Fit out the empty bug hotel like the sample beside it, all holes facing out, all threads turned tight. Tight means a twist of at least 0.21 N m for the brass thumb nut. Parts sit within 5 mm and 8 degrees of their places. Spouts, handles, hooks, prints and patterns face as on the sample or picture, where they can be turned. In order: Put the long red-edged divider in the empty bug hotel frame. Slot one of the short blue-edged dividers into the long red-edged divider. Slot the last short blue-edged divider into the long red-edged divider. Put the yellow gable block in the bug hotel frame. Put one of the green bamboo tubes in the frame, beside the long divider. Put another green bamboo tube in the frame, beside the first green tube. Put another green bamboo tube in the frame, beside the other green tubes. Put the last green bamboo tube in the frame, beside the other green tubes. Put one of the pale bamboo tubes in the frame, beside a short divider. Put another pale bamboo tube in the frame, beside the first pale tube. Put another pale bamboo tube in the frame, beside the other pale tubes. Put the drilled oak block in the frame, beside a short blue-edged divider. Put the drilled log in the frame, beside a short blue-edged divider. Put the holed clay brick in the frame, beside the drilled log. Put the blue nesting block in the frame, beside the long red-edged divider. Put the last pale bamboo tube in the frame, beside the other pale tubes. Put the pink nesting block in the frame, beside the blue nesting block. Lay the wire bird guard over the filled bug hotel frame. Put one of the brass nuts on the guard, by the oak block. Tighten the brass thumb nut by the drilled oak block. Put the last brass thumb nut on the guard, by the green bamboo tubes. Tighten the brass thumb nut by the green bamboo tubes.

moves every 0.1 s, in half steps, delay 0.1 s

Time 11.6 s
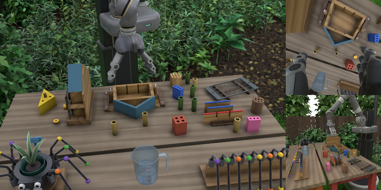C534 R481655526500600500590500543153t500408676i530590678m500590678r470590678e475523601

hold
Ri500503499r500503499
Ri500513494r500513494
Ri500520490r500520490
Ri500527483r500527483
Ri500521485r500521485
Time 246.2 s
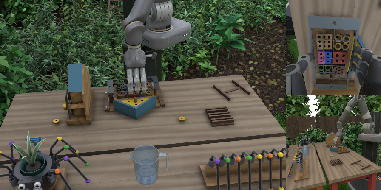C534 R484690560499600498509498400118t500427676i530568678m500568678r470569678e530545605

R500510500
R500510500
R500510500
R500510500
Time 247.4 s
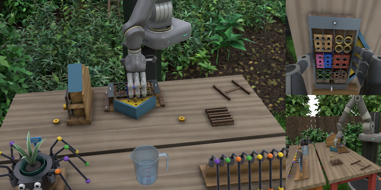C534 R484695560500600498510498400118t500427676i530568678m500568678r470569678e529547601

Rt500498503i500519498m500501503r500519498
Rt500486501i500546486m500516502r500546486
Rt500478498i500550479m500519500r500550479
Rt500485498i500533483r500532483
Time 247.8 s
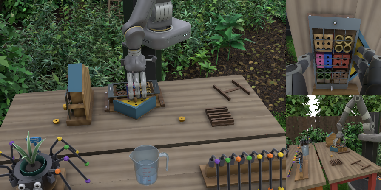C534 R484695560500600498510498400137t500419678i530601672m500579680r470602672e529547601

Ri500515490m500508498r500514489
Rt500498500i500505496m500506498
Rt500499500m500506498
R499496498t500505500m500499499
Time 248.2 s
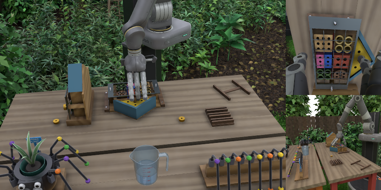C534 R484695560500600498510498400153t500407676i530623658m500589679r470624657e529547601

R500480500t500512500m500489499
R502466499
R507464496500498500500t500509499m500490499
R512470490500494500500t500508499m500489499
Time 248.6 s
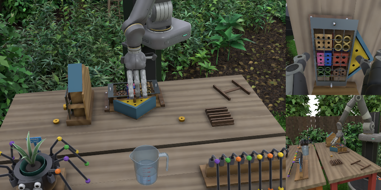C534 R484690560500600498510498401137t500418677i530622659m500579678r470624657e529544607

R520480482501492502500t500507500m500488500
R533488474501486502500t500507500m500488500
R555496457500478500500t500507499m500487500e529508493
R573502443502470499500t500507499m500488500
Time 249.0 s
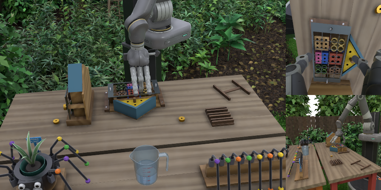C534 R490686555500600498519498402114t500427676i530622659m500564678r470624657e534544608

R581504437503466501500t500508500m500488500
R581504435500468500500t500509500m500488500
R581504437499468498500t500509500m500488500
R579504438500466500500t500510500m500488500
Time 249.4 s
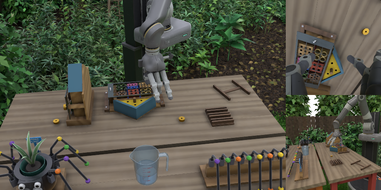C534 R508687541500600499543499410090t500436676i530622659m500549678r470624657e541548604

R576504438500468500500t500510500m500495500
R573506440500470500500t500510500m500495500
R564518451499474498500t500509500e527530472
R551532462499480498500t500511500
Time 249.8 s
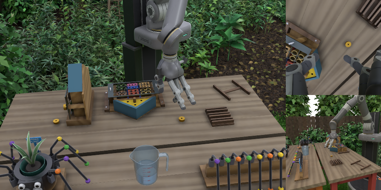C534 R525688527499600500564500423071t500447676i530622659m500540678r470624657e547555598

R541546468499484498500t500511500
R533554471499486498500t500504500i500501499m500491499r500499501
R526546478500488500500t500503500i500503497m500499500r500501500
R519532485498492501500t500505499i500502498m500495499r500499501
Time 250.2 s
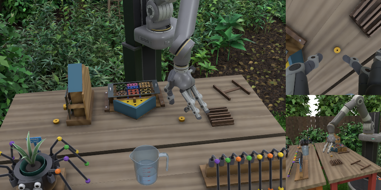C534 R534699521500600501573501431056t500456676i530622660m500535678r470624657e551563590

R510516493497496499500t500504500i500504496m500504501r500500501
hold
hold
Ri500503497m500501500
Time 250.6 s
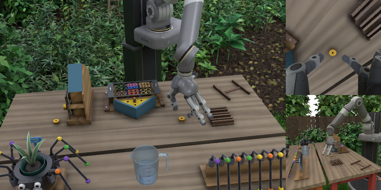C534 R536702519500600500575500433055t500460676i530622660m500538678r470624657e552564589

R500502500t500505500m500494500
R497516499
R497528499t500505500m500494500
R498530501t500505500m500494500
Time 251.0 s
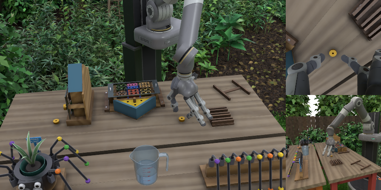C534 R536705519500600500575500433046t500464676i530621661m500532678r470624657e552566587

R498526501t500505500m500494500
R498522501t500505500m500494500
R500518500t500505500m500494500
R502514499t500505500m500494500
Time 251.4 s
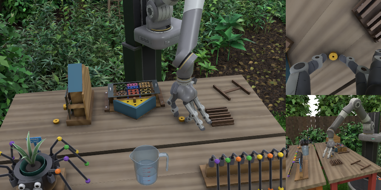C534 R536710519500600500575500433033t500469676i530621661m500525678r470624657e552568584

R500510500t500505500m500494500
Rt500505500m500494500
Rt500505500m500494500
Rt500501500m500498499
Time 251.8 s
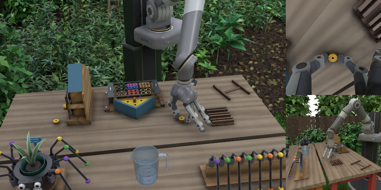C534 R536711519500600500575500433023t500474676i530621661m500521679r470624657e552569584

Rt500506498i500502498m500489496r500497503
R500502500t500511496i500498501m500481492r500493506
Rt500514494i500495504m500477490r500493506
R500498500t500514495i500494505r500492506
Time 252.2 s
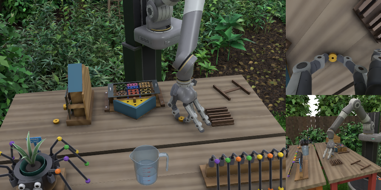C534 R535711519500600500575500433021t500475676i530615665m500519678r470619662e552569584

R498486501500498500500t500514495i500496503r500492506
R496472505500494500500i500497502r500492506
R491464515500486500500i500497502r500492505
R483460525500476500500i500497502r500492505
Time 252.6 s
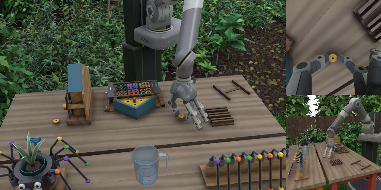C534 R535706521500600500578500438020t500476675i530610669m500519678r470610669e550565587

R473458542500458500500i500497502r500493504
R464454557502442499500r500492504e455444544
R461452564502434499500
R459452565500434500500i500499501r500494503
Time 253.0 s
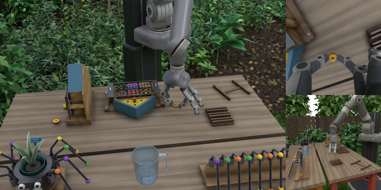C534 R527696532500600499597499474020t500476675i530607671m500519678r470600674e540553596

R459454565501434502500r500494502
R458456563503434501500i500500499
R460466562503434501500
R460476562501436502500
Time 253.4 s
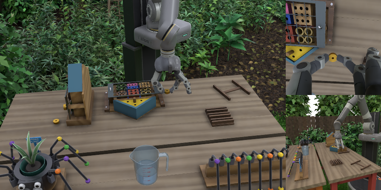C534 R518687547500600500597500525020t500476675i530603673m500519678r470594676e528542610

R461480564501436502500
R461484561503438501500
R469494547502450499500
R479502533500464500500
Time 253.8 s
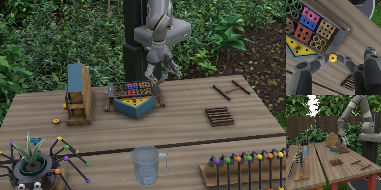C534 R510684559501600500575500566020t500476675i530602674m500519678r470594676e520538620

R487508523501476502500
R492510517503486501500
R496508508
R498504501500498500500
